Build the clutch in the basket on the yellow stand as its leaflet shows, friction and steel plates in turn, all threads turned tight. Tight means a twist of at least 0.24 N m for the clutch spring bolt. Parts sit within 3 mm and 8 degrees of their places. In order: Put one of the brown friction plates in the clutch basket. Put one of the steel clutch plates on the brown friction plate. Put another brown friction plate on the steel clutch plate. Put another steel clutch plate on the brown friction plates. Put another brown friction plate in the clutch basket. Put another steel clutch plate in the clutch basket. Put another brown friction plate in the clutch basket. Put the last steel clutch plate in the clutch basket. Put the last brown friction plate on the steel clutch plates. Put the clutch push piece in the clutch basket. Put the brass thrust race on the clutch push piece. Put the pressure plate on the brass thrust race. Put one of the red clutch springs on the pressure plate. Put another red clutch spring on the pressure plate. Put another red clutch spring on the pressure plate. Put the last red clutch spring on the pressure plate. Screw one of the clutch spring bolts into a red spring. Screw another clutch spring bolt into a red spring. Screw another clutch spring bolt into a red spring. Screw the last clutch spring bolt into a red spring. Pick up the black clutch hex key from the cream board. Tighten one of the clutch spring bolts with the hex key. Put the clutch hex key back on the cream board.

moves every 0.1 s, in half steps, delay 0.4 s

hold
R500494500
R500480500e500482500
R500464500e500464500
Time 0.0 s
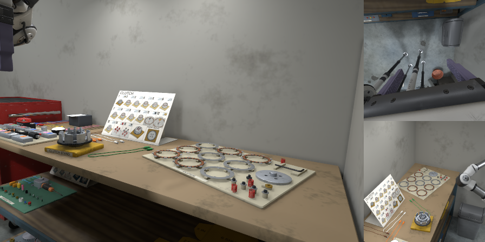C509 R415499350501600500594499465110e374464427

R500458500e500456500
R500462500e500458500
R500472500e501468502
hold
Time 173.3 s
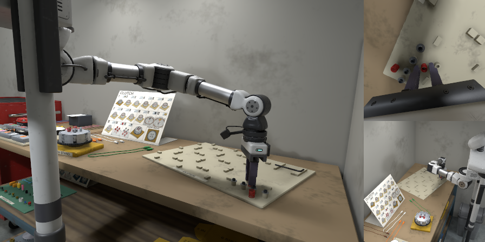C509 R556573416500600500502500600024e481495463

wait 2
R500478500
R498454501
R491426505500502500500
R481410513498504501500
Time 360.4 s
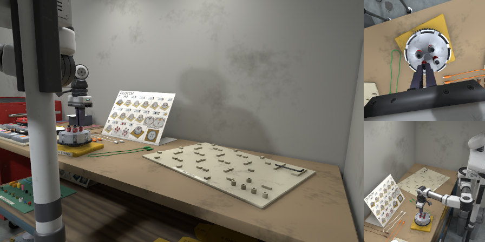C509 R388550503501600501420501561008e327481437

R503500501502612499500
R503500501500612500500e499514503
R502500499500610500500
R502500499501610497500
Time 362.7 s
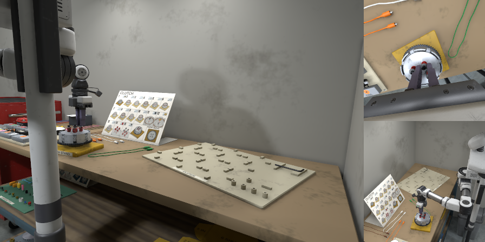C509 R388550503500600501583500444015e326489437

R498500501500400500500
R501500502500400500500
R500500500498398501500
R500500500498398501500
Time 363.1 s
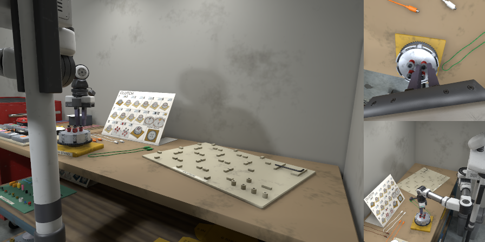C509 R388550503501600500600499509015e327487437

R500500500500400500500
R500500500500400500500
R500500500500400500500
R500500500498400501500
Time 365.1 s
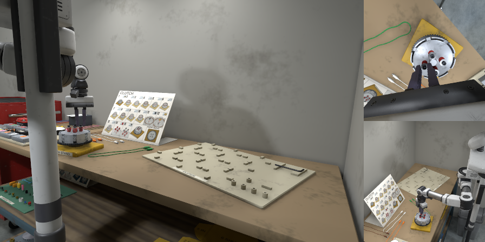C509 R388550503501600501409502459015e328478437

hold
hold
R502500499500508500500
R502500499500542500500
R502500499502580499500
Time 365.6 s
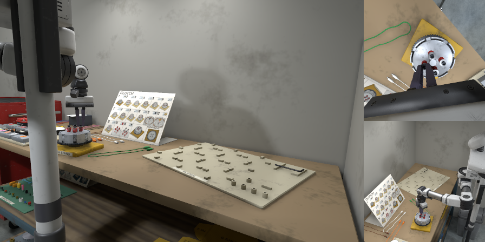C509 R388550503501600501409501459008e327478437

R502500499502598499500
R502500499500602500500
R502500499500602500500e499518503
R502500499499602498500
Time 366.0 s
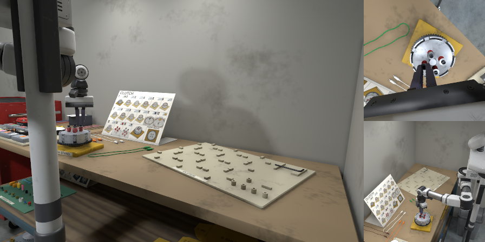C509 R388550503501600501404501471008e327478437

R502500499501602497500
R502500499501602497500
R502500499500602500500
R502500499500604500500
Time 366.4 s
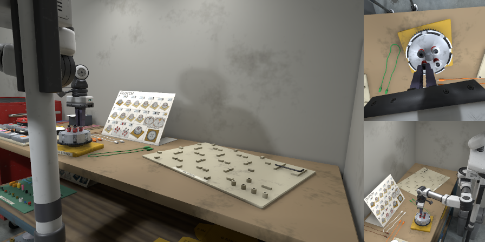C509 R388550503501600501410500543008e327481437

R502500499500602500500
R500500500499600498500
R500500500500602500500
R498500501502602499500e501514502
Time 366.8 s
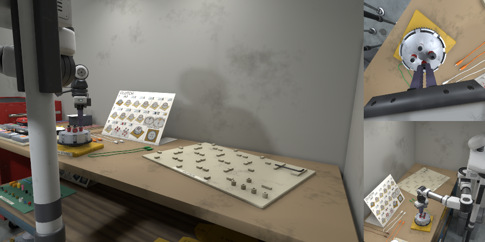C509 R388550503501600501464500593008e327483437

R499500503502602499500
R501500502502602499500
R501500502502602499500
R501500502502602499500
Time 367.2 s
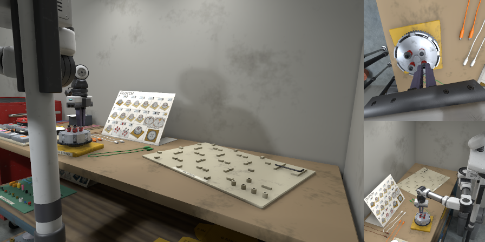C509 R388550503502600500529500596008e327485437

R501500502502602499500
R503500501502602499500
R502500499502602499500e500510500
R502500499502596499510
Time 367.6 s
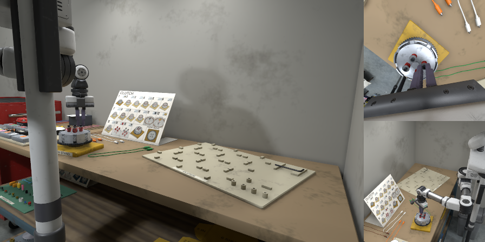C509 R388550503501600500591499541008e326487437

R502500499500562500507
hold
R502500499499504498500
hold
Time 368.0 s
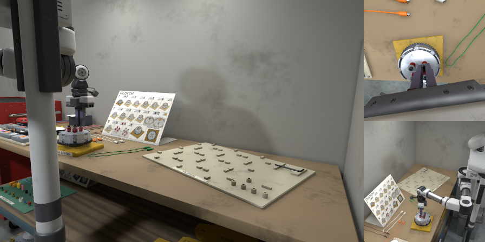C509 R388550503500600500597500477008e326488437

hold
hold
hold
R500484500
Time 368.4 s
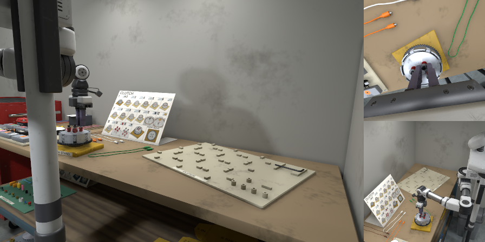C509 R388550503501600500582500443015e326489437

R506468498500498500500
R539468490499492498500
R578476481497486497493
R602486477496482495500
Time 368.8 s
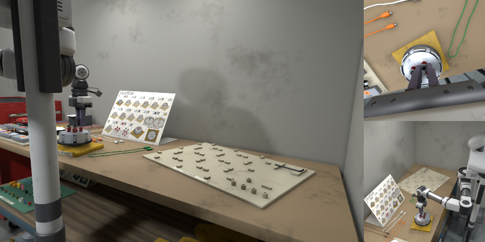C509 R388550503501600500582499443015e326489437

R608496475495480493500
R610500474495480493500
R610500476497482492500
R609500478497482492500
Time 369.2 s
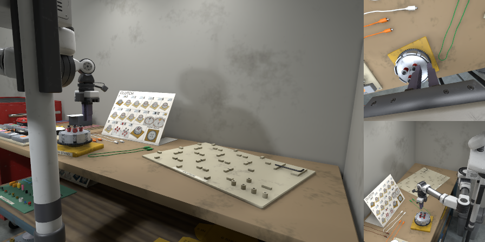C509 R399543501503600499586497449015e328485441

R608500476497482492500
R610500476497480492500
R610500476497480492500
R609500478497482492500
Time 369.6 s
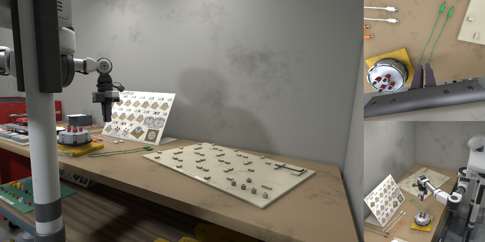C509 R420543496507600498592492461007e336485456

R610500480499482492500
R610500480499480492500
R609500478499480492500
R609500478500482494500
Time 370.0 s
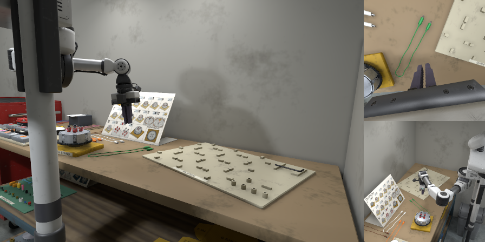C509 R444543491513599497596487474007e350484471

R609498478500482494500
R610498480499480492500
R610500480501480491500
R609500478501482491500
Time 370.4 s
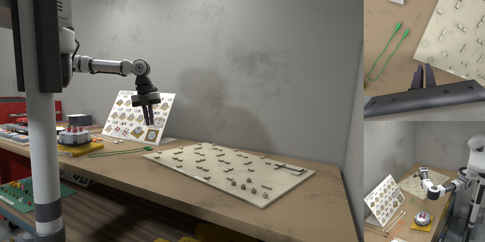C509 R471543486519598498598481490007e368484484

R609500478501482491500
R609500478501482491500
R608500476501482491500e603506504
R608498476502482493500e601504498
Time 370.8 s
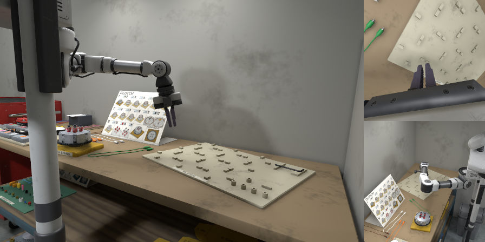C509 R496543482524597501597476504007e390483493

R608498476502480493500e605502490
R608500476504480492500e605504484
R608500476504482492500e598502478
R608498475503482490500e600504471
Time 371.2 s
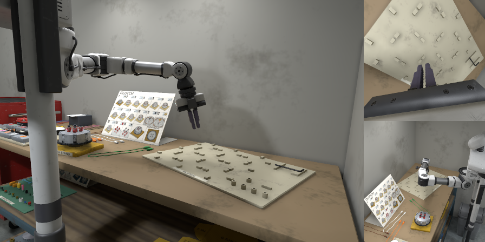C509 R519543477529596505594470517007e412483495

R608498475504482492500e597502463
R608500475504480492500e597504457
R607498473504480492500
R604498471504482492500
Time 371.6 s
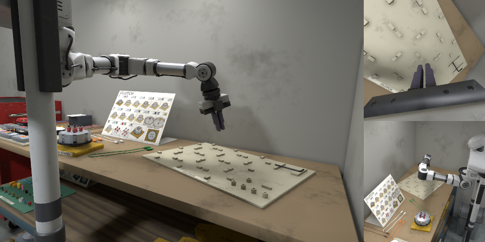C509 R543543472533594511589466530007e436484492

R604504471506482492500
R603514472506482492500
R599526469504482492500
R590546472506480492500
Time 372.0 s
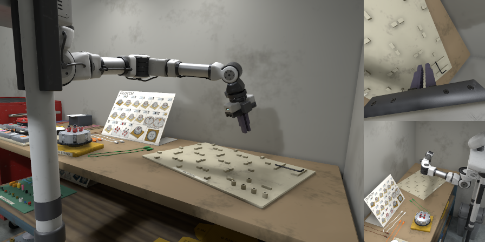C509 R567542466535592518582461542007e457485483

R579564476506480494500
R560580483506482494500
R539586490506484494500
R518574498502490495500
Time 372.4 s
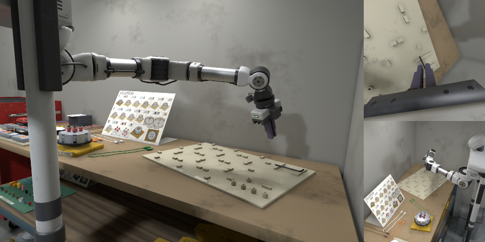C509 R589547459537590525573456552007e477488467

R505554502501496497500
R499528504502498499500
hold
hold
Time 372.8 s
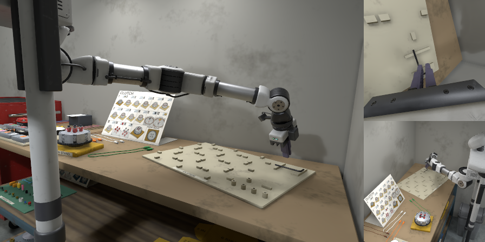C509 R600562455536587533565451559007e490498449

hold
R501500502
hold
hold
R498508501
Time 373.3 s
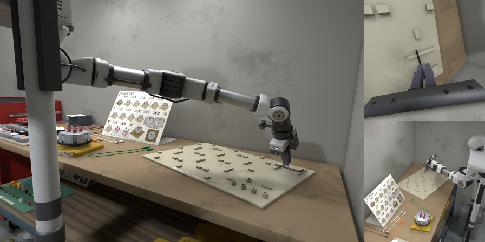C509 R600569455536587534563450560007e491502446

R498516501500498500500
R498520501
R497520499500498500500
R501518502
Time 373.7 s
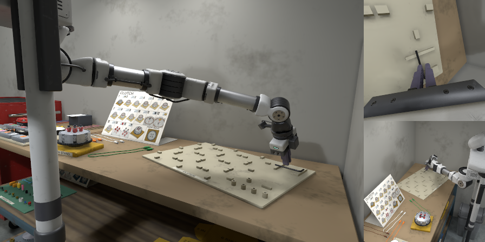C509 R600569456536587534563450560007e491502446

R503514503
R506512504
R506510504
R503510503500500500493
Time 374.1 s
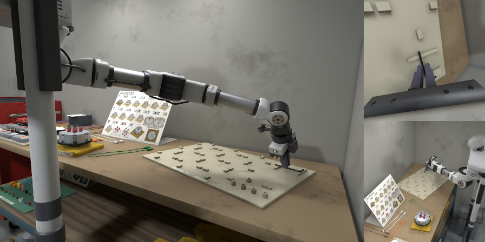C509 R600572456536587535562450560007e491504446

hold
hold
R501510504
hold
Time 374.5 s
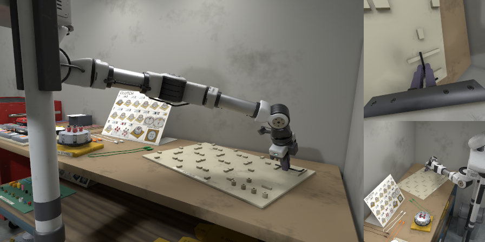C509 R601575456535587535562450561007e492505443

hold
R501494502
R501472502
R498438505
R492416507
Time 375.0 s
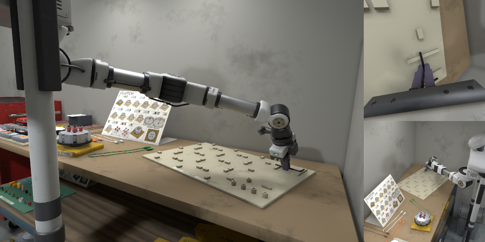C509 R601575456536587535562450561004e492505443

R481404513
R473402518
R459404529
R448414538498496501500
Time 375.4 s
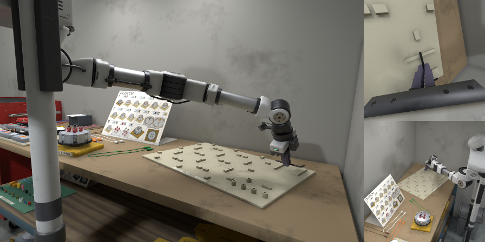C509 R601571457535587535562450561004e492502446

R434430549493484505500
R425448552489470510500
R419472554480454516500
R419490552474440518500
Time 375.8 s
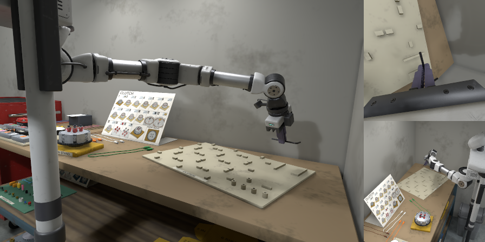C509 R595547461536587535562450560004e486489457

R420500550471434514500
R421502547468434511500
R423502546467434508500
R424502544468436505500
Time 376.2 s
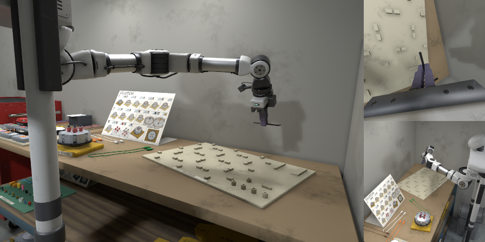C509 R581536470527590534554457572004e477482467

R426504543468436501500
R428502542466436495500
R430500542467436490500
R432500543468436488500e407532554
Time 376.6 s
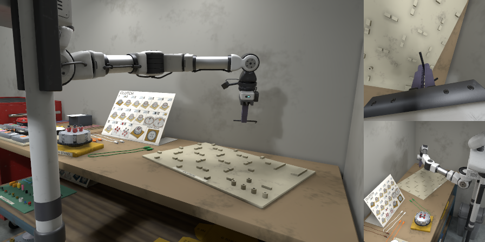C509 R562535481503599517509483598004e471482473

R434500542471436485500e395542550
R434500542474436482500e384540545
R434498542477436476500
R434498542478436474500
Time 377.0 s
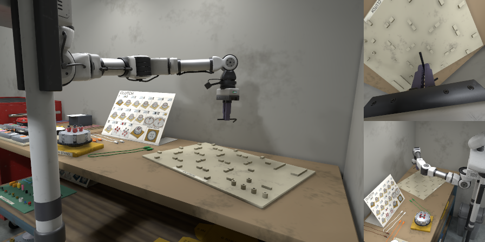C509 R546536491504600493462508592004e455486484

R435498544482436473500
R436498546486436471500
R433496545489436470500
R431496546493438469500
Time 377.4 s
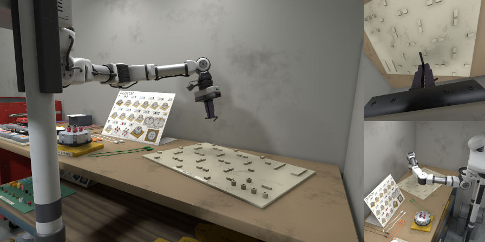C509 R532535500525595481427532561004e430495494

R429496546497438467500e375556466
R427496545501436466500e385558456
R424494544506436468500e395556448
R420494543508438469500
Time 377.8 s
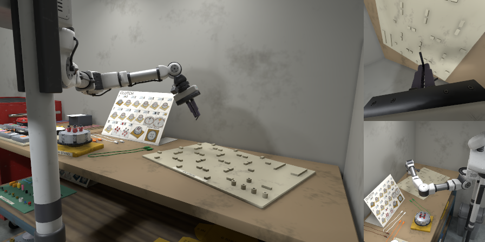C509 R517535510553584490418554517004e401504495

R415494541513438470500
R408494541514440474500
R402494535510458481500e439558430
R396496529506478492500e429526432
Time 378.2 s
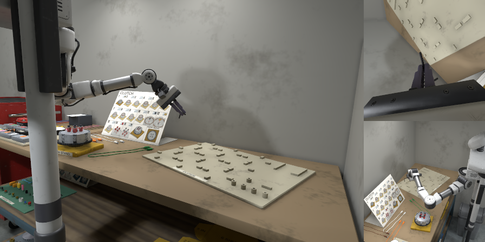C509 R501533520570568521434573482004e375516486

R392500524e423502432
R392502517500498500500e426490429
R391502511e429486425
R398504506e435486425
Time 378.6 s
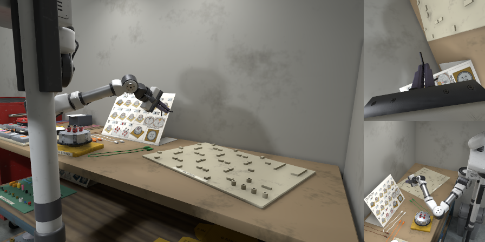C509 R480532528566551555461586467004e360531470

R423514504e455492439
R451520500e474500456
R477516500e488504477
Re495502493
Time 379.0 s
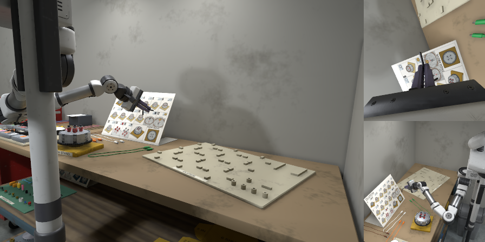C509 R457532531565550558463587467004e344530455

hold
hold
B497502500
B490506500
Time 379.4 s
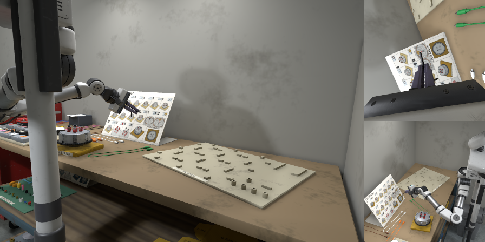C509 R445535531565550558463587467004e338530445

B480511500
B469517500
B460522500
B453527501
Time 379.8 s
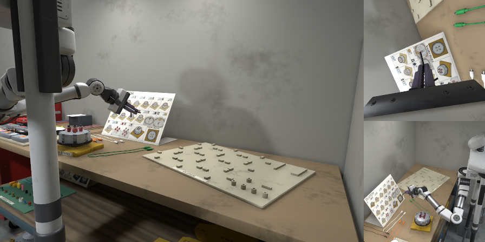C509 R444536531565550557462586467004e337530444

B448530501
B444531500
B444531500
B445531501
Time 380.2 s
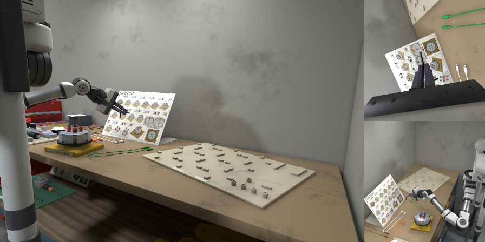C509 R431535521565550558462587467004e326530436

B449529501
B455526500
B462521500
B470516500
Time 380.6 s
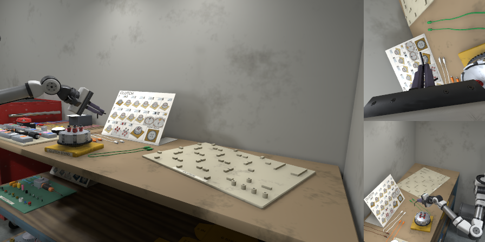C509 R408535505565550558463587467004e304530420

B481511500
B492505500
hold
hold
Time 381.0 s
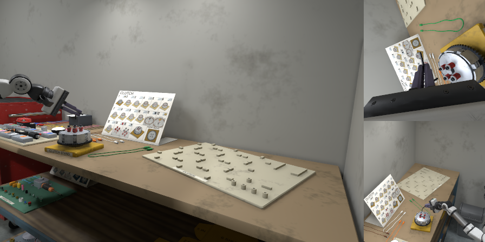C509 R391535494565550558463587467004e285530407

hold
hold
hold
hold
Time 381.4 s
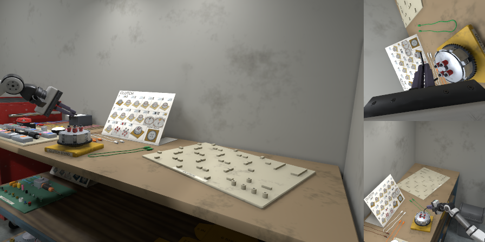C509 R387535491565550558463587467004e280530403

R496506499
R490512497
R490514497500498500500
R493514498
R496510499
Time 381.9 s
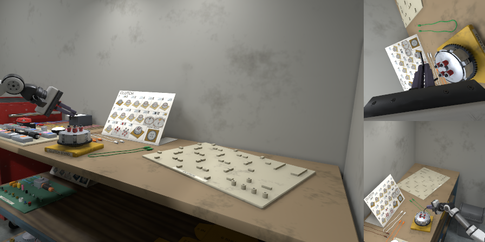C509 R387535491565550558463587467004e280530403

hold
hold
hold
hold
